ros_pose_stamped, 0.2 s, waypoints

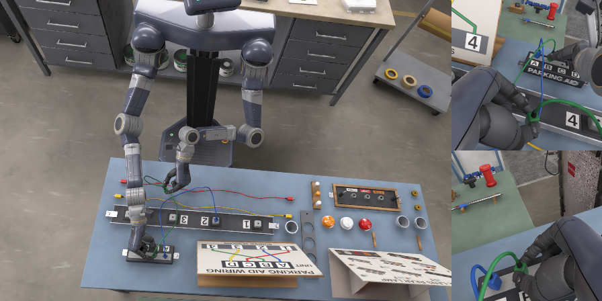R 790 -118 58, 40 63 -67, 85 -53 1, 2, tips 17 35 123, 16 58 126, 7 45 63, -10 43 56, -22 42 51. L 543 -95 118, 38 -59 -71, -84 -54 0, 3, tips 16 -34 124, 16 -59 125, 7 -45 62, -10 -43 56, -22 -42 51. Base. Camera 974 30 1348, -45 8 -89, -5 99 11
right_pose: {position: {x: 0.7903, y: -0.1181, z: 0.0576}, orientation: {x: -0.797, y: -0.446, z: -0.357, w: 0.195}}
right_gripper: {position: 0.0017}
right_thumb: {thumb_x: 0.0174, thumb_y: 0.0349, thumb_z: 0.1231}
right_index: {index_x: 0.0163, index_y: 0.0580, index_z: 0.1257}
right_middle: {middle_x: 0.0069, middle_y: 0.0453, middle_z: 0.0630}
right_ring: {ring_x: -0.0099, ring_y: 0.0433, ring_z: 0.0559}
right_little: {little_x: -0.0219, little_y: 0.0419, little_z: 0.0510}
left_pose: {position: {x: 0.5435, y: -0.0954, z: 0.1182}, orientation: {x: 0.810, y: -0.446, z: 0.334, w: 0.182}}
left_gripper: {position: 0.0026}
left_thumb: {thumb_x: 0.0157, thumb_y: -0.0341, thumb_z: 0.1240}
left_index: {index_x: 0.0157, index_y: -0.0589, index_z: 0.1253}
left_middle: {middle_x: 0.0066, middle_y: -0.0447, middle_z: 0.0624}
left_ring: {ring_x: -0.0100, ring_y: -0.0431, ring_z: 0.0556}
left_little: {little_x: -0.0219, little_y: -0.0416, little_z: 0.0507}
base: {forward: 0.0000, left: 0.0000, turn_left: 0.000}

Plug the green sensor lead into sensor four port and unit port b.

right_pose: {position: {x: 0.7884, y: -0.1174, z: 0.0442}, orientation: {x: -0.802, y: -0.446, z: -0.345, w: 0.196}}
right_gripper: {position: 0.0000}
right_thumb: {thumb_x: 0.0189, thumb_y: 0.0634, thumb_z: 0.1101}
right_index: {index_x: 0.0220, index_y: 0.0280, index_z: 0.1105}
right_middle: {middle_x: 0.0069, middle_y: 0.0453, middle_z: 0.0629}
right_ring: {ring_x: -0.0101, ring_y: 0.0426, ring_z: 0.0564}
right_little: {little_x: -0.0216, little_y: 0.0419, little_z: 0.0511}
left_pose: {position: {x: 0.5446, y: -0.0949, z: 0.1169}, orientation: {x: 0.810, y: -0.446, z: 0.333, w: 0.182}}
left_gripper: {position: 0.0002}
left_thumb: {thumb_x: 0.0167, thumb_y: -0.0472, thumb_z: 0.1200}
left_index: {index_x: 0.0177, index_y: -0.0457, index_z: 0.1204}
left_middle: {middle_x: 0.0065, middle_y: -0.0447, middle_z: 0.0623}
left_ring: {ring_x: -0.0101, ring_y: -0.0434, ring_z: 0.0554}
left_little: {little_x: -0.0212, little_y: -0.0406, little_z: 0.0512}
base: {forward: 0.0003, left: 0.0001, turn_left: 0.000}
